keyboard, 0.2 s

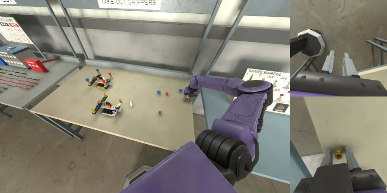R 366 649 542, 0 100 0, -97 0 25, 39. L -522 448 -32, 0 100 0, -72 0 70, 26. Base. Head -30 48. Camera 669, 0 75 66, 100 0 0

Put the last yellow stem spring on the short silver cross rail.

-
